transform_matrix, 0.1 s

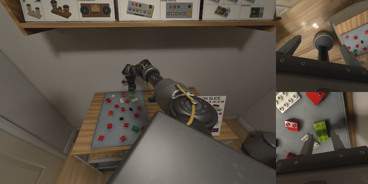R 561 -606 49, 0 0 -100, 53 -85 0, 46. L 585 185 484, 0 0 -100, 0 -100 0, 110. Base. Head -54 41. Camera 99 -69 692, 44 -61 -66, -81 -58 0
right matrix: 0.846 0.533 0.001 0.561 0.533 -0.846 -0.002 -0.606 0.000 0.003 -1.000 0.049; gripper: 0.046
left matrix: 1.000 0.000 -0.001 0.585 0.000 -1.000 0.000 0.185 -0.001 0.000 -1.000 0.484; gripper: 0.110
base: 0.000 0.000 0.000
head: -0.950 0.721

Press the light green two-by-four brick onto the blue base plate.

right matrix: 0.848 0.531 0.001 0.561 0.531 -0.848 -0.004 -0.606 -0.001 0.004 -1.000 0.049
head: -0.948 0.721
